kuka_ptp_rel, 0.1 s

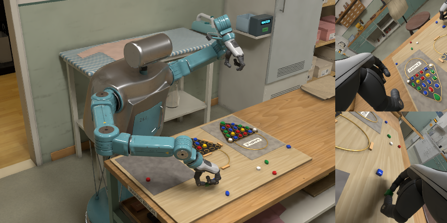R joints 109 47 -91 80 102 -55 -19, 660 -223 850, 0 0 -100, 66 75 0, 5, tips 19 32 106, 18 59 108, 7 44 71. L joints 134 65 -61 114 99 -105 41, 451 292 1115, 0 -1 -100, -98 19 0, 21, tips 16 -22 107, 17 -72 108, 6 -44 74. Torso joints 141. Base. Camera 1322 -1333 1842, -54 70 -46, 79 62 1

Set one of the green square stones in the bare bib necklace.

R: PTP_REL {A1 2.68, A2 1.28, A3 -2.91, A4 6.95, A5 -5.84, A6 1.52, A7 12.21}
R: GRIP(0.0)
L: GRIP(21.3)
